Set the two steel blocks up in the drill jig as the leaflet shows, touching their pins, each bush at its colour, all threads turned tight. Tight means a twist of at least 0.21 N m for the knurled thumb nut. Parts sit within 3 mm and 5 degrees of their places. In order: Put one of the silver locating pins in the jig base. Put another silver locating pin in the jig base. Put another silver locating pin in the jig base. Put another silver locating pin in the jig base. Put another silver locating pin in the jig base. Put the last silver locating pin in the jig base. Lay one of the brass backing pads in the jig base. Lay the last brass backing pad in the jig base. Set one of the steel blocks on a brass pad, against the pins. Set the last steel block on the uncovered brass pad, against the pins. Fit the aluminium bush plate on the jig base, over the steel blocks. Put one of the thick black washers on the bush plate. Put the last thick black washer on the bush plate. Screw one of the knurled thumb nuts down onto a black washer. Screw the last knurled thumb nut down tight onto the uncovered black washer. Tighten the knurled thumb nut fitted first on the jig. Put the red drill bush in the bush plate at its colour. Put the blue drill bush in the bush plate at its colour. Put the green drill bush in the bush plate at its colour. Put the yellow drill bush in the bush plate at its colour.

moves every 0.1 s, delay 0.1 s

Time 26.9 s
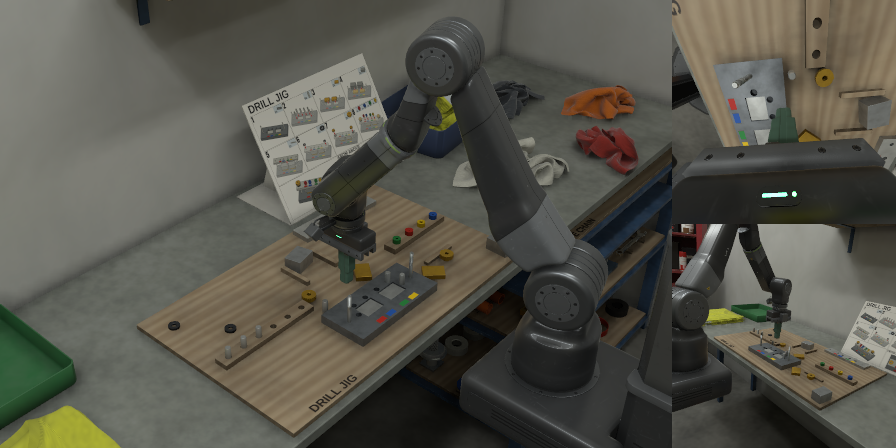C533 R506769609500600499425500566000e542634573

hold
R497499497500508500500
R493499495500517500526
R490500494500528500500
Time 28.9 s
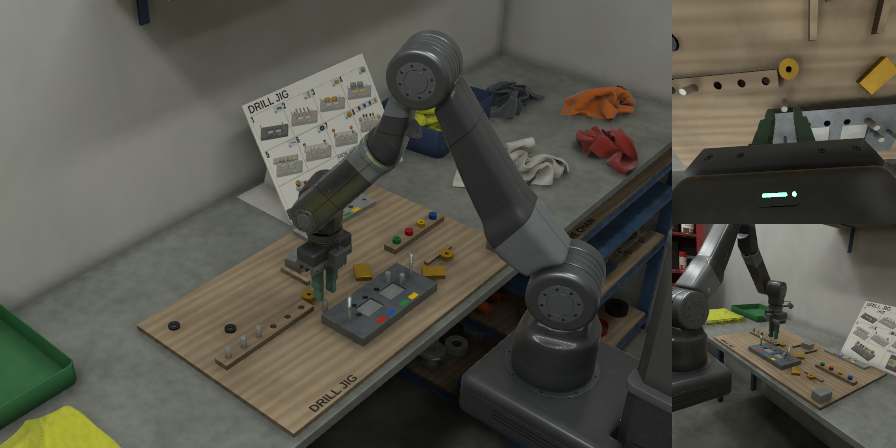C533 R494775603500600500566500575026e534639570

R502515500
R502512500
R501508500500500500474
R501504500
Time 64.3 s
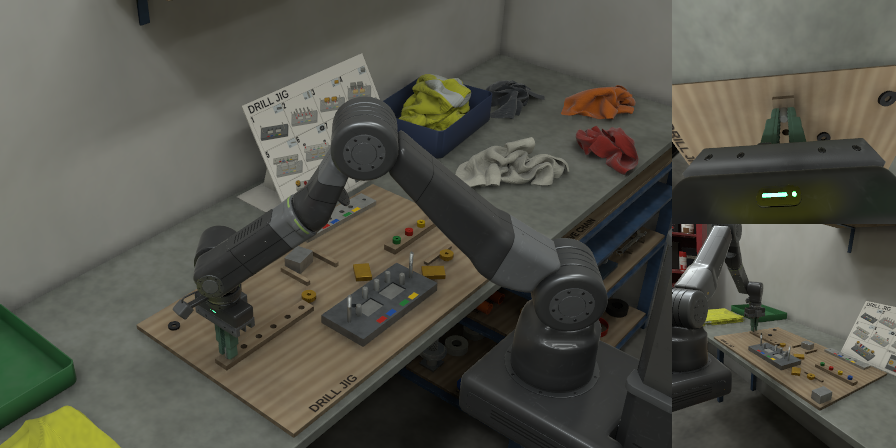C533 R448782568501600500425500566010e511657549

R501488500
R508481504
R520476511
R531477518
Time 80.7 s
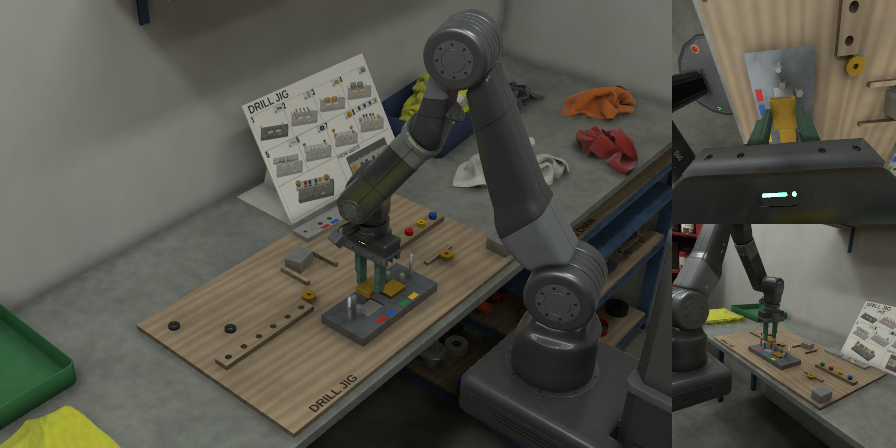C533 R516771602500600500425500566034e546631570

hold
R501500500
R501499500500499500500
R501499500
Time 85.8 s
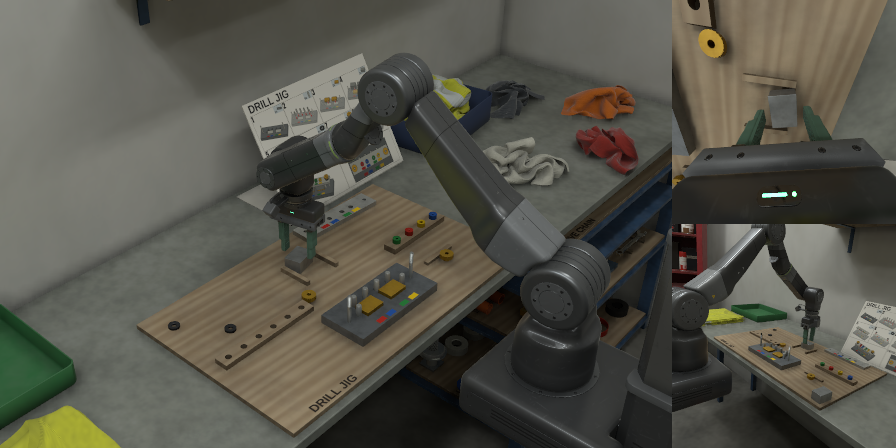C533 R478780646501600500412501548054e524659595

R501507499
hold
hold
R501499500500500501460
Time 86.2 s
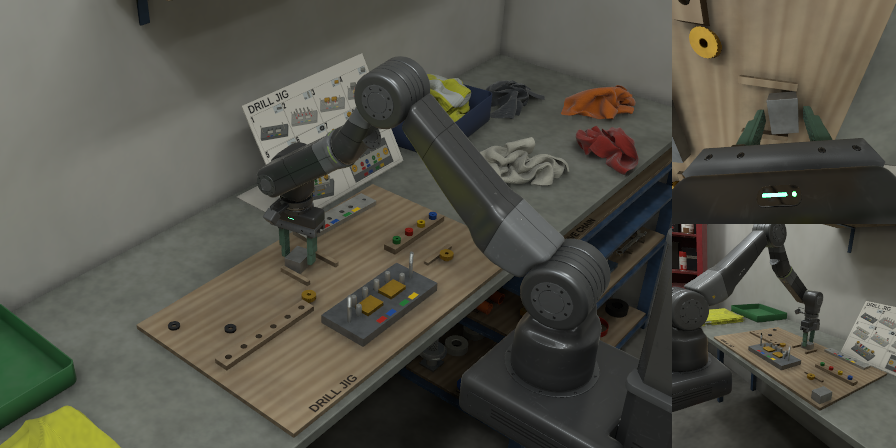C533 R478782645501600500412501548054e524660595

R501499500500500501460
R501499499500500500460
hold
R501499500500500500460
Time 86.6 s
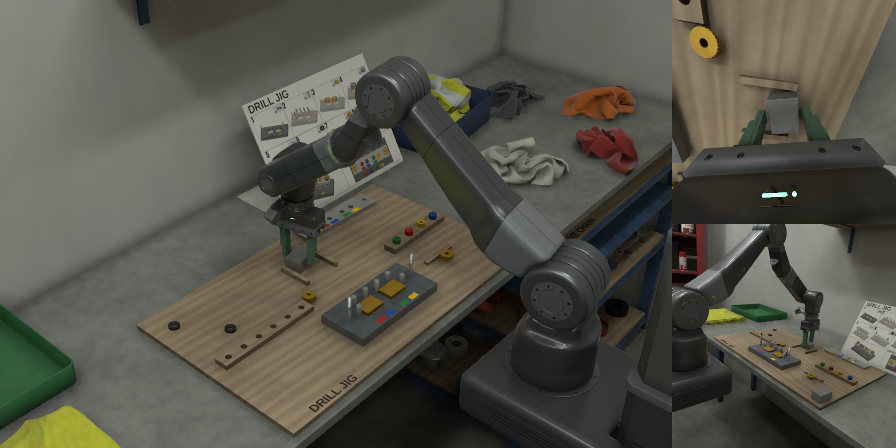C533 R478782645500600500412500548041e524660596

R501499500500500500490
R501499500500500500490
R501499500500500500490
R501498499
R503491497500501500500
R507483493
R516476482501502500500
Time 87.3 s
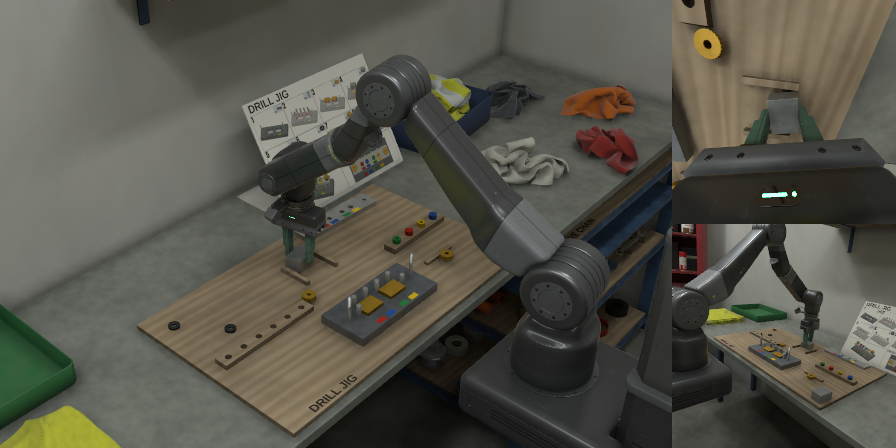C533 R480779644500600500413500549040e525657594

R526473470500504500500
R533475462500506500500
R535481460500506500500
R536485460500506500500
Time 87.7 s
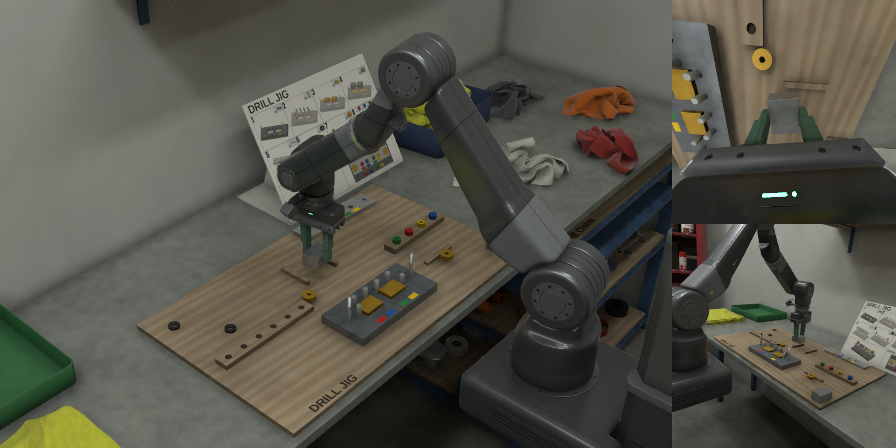C533 R491771631500600500416500554040e533646587

R536486460500506500500
R536487459499506500500
R536490460499505499500
R533496464500505499500
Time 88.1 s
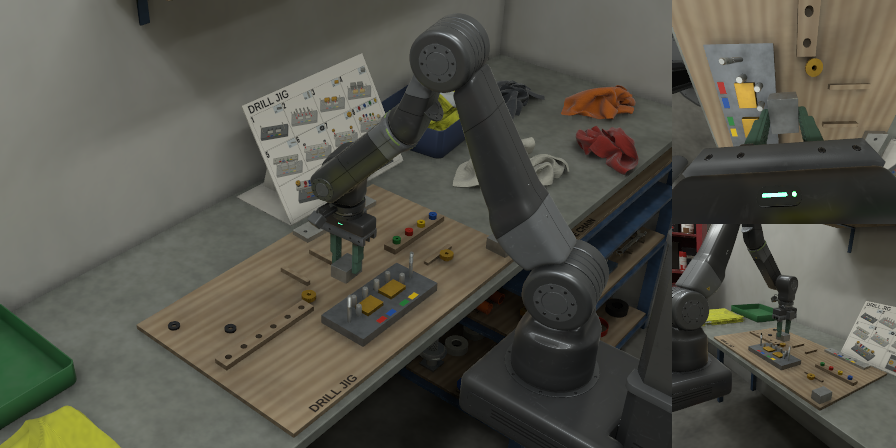C533 R508765611500600500422500562040e546632573

R528502469500505500500
R518508480
R508510492
R502506498
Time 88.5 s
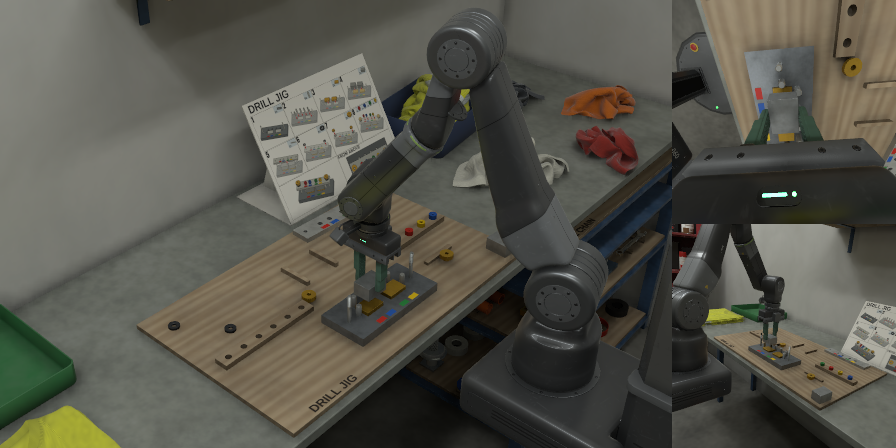C533 R516769602500600500425500566040e548630569

hold
hold
hold
R501500500500501500500
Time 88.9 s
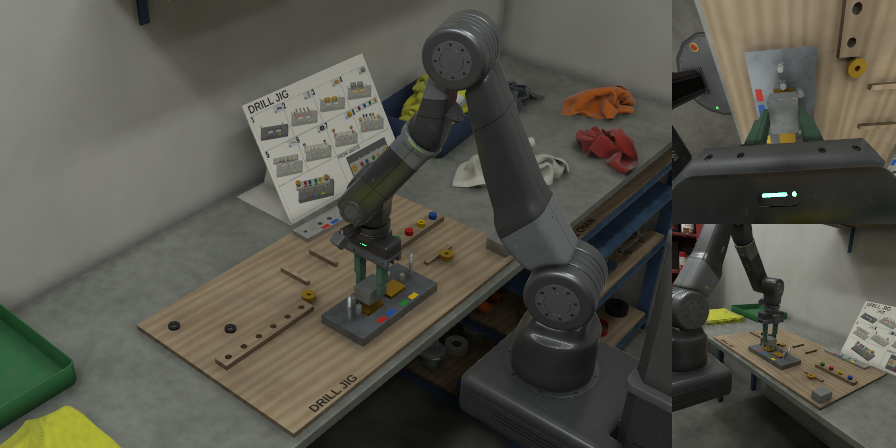C533 R516769602500600500425500566040e548630569

R501503500
R500507499
R500509499
R500508499
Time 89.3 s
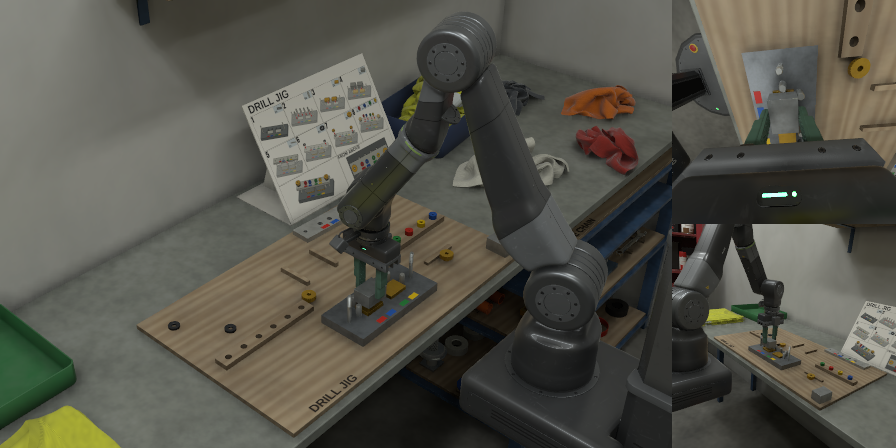C533 R516772602500600500425500566040e546631570

R500504500
R500501500
hold
hold
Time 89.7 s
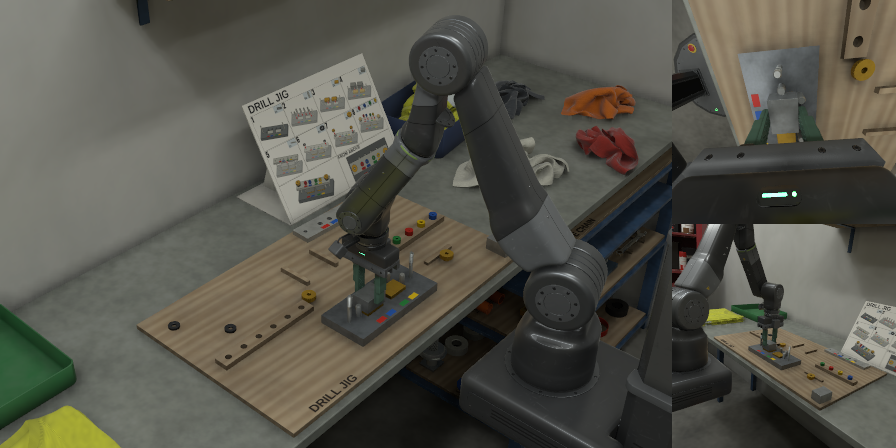C533 R516775602500600500425500566040e543633572

hold
hold
R501500499500500500510
R501500499500500500508
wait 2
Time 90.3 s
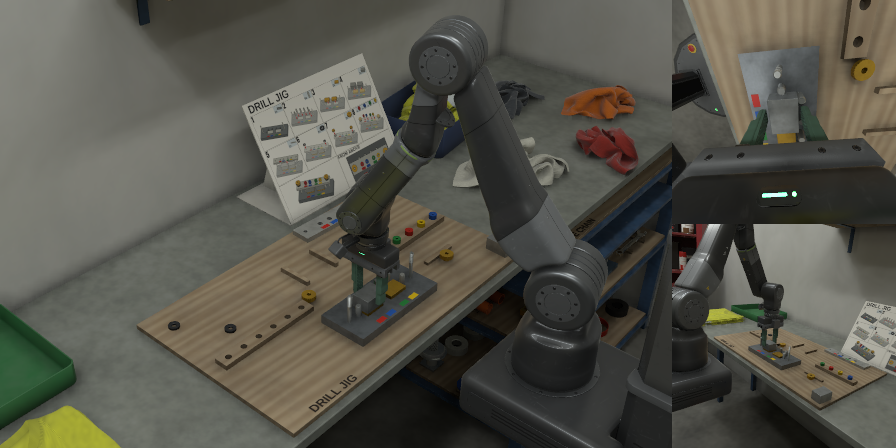C533 R516775602500600500425500566050e543633572

R501498500
R501490500
R504482502
R513473509
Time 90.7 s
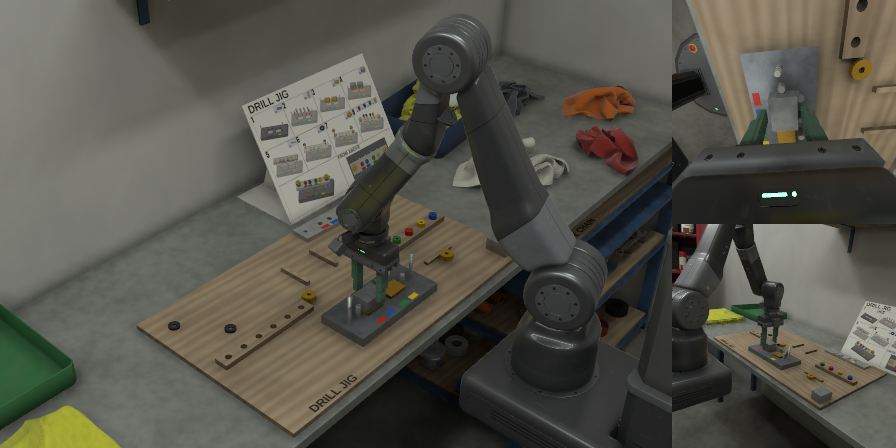C533 R516772602500600500425500566048e544632571

R523470517500500500520
R534477525500501500500
R540487530
R542494533500501500500
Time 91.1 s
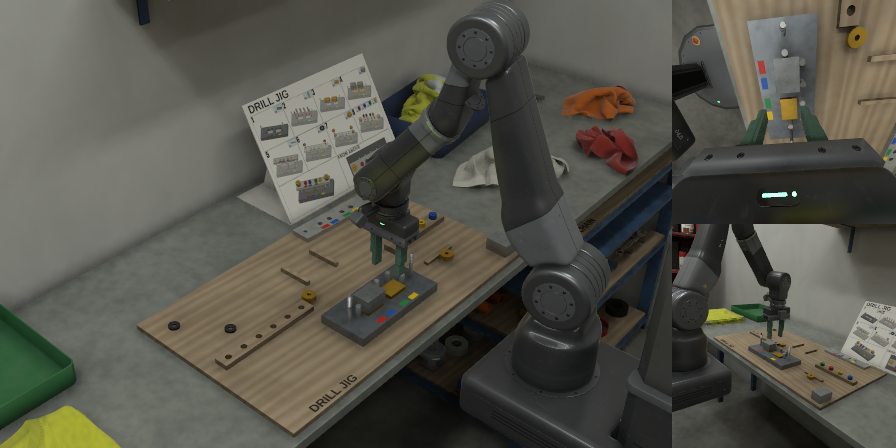C533 R529761613500600500426500567048e560625572

R543498533
R544499533501501499500
R544500533501501499500
R543500534
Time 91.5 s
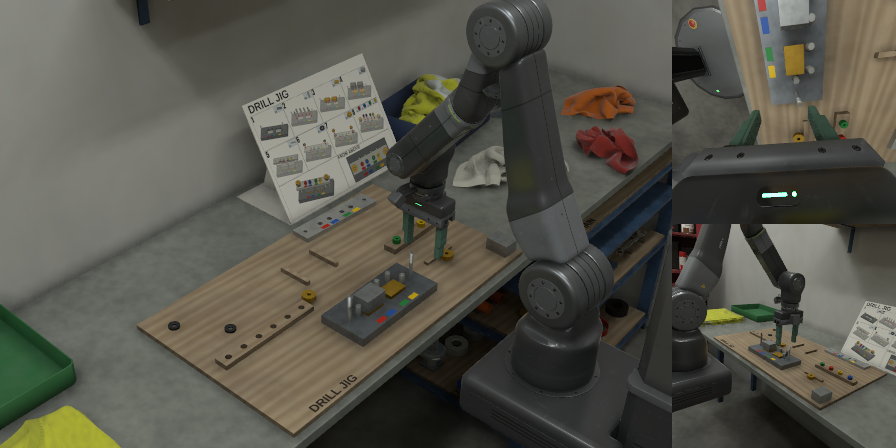C533 R546760625500600500427500568068e566625577

R543500534500502500500
R543500533
R544500533501501499500
R544501534501501499500
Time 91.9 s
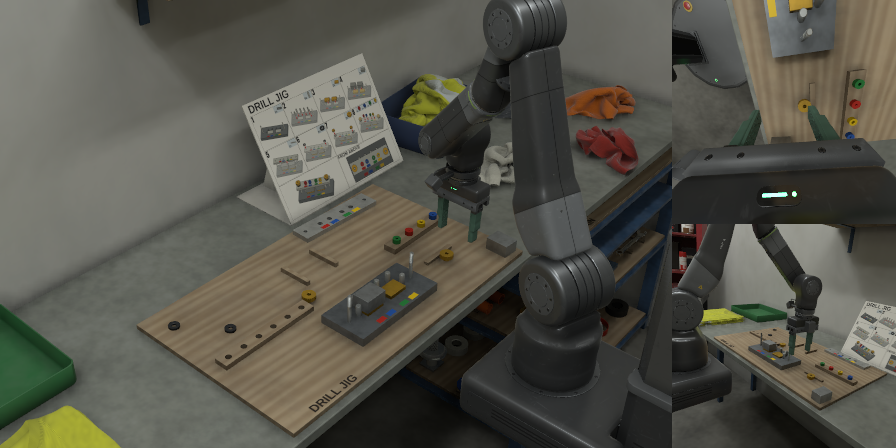C533 R565760640499600499428500569068e574626586

R543503534
R542508533501501499500
R540514530501501499500
R532522524500501499500
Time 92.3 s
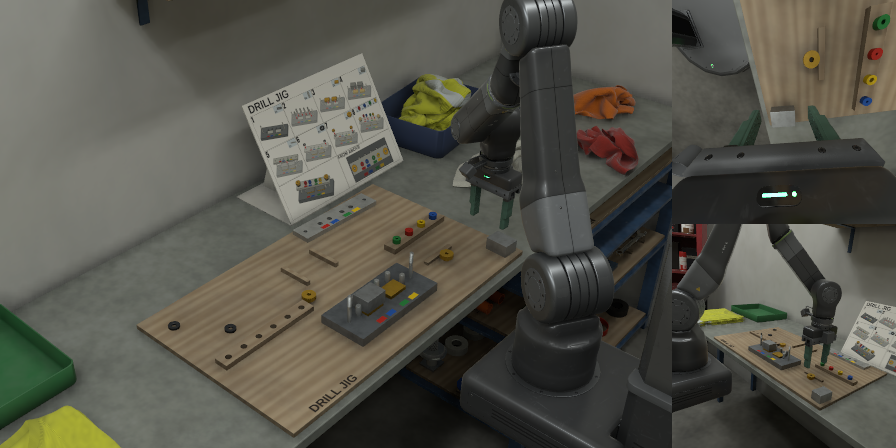C533 R586764656500600500429500571068e583631600

R522527517
R511523509501501500500
R504515503
R500507499
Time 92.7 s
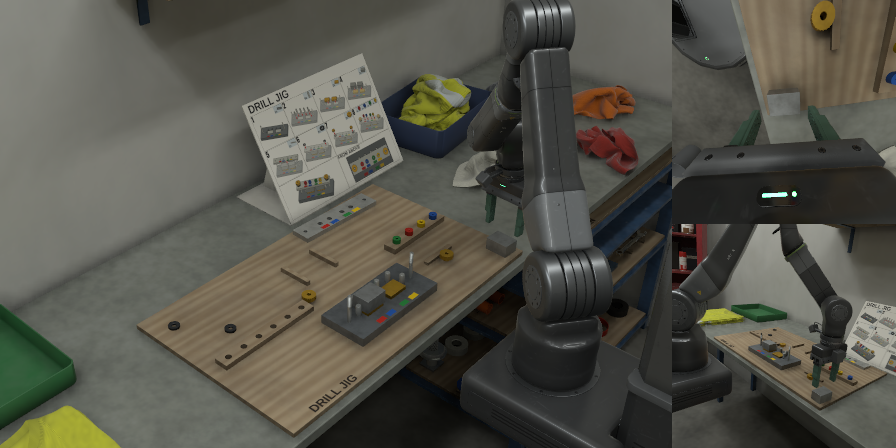C533 R592773661499600500430500571068e584638610

hold
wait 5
R499499499
hold
hold
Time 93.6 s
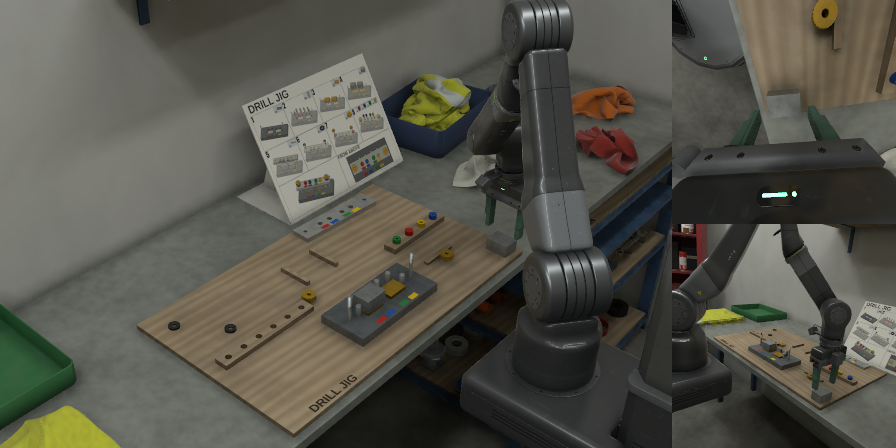C533 R592774661500600500430500571068e584638611

R500501499
R500510498
R499518498
R499518499
